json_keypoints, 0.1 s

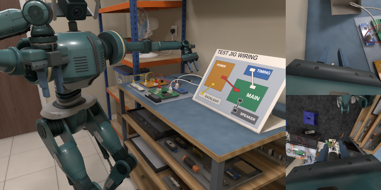R 314 -323 243, 0 0 -100, 0 100 0, 33. L 340 702 94, 56 -41 -72, -71 -69 -16, 30. Base. Camera 858 -648 424, -54 77 -33, 82 57 -4
{"right": {"points": [315.0, -323.2, 363.4, 314.5, -349.8, 243.5, 314.5, -297.0, 243.4]}, "left": {"points": [272.7, 751.3, 180.5, 322.2, 685.1, 90.0, 357.5, 719.3, 98.1]}, "base": [0.0, 0.0, 0.000]}

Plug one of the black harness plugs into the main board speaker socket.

{"right": {"points": [315.0, -322.9, 363.5, 314.5, -349.6, 243.6, 314.5, -296.8, 243.5]}, "left": {"points": [226.6, 771.8, 155.7, 286.4, 709.8, 68.5, 313.9, 751.2, 72.2]}, "base": [0.1, -0.1, 0.000]}
